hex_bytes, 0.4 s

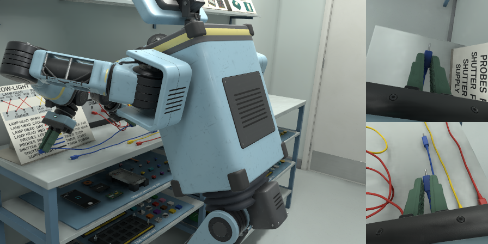R -198 420 1446, 48 67 56, 75 1 -66, 11. L -442 422 1108, -36 79 -50, -81 0 59, 11. Base. Camera 1338, 1 27 96, 100 -5 0

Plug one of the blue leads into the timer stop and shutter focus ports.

800800800800800800FFF800800800800800800FFF8007A9800
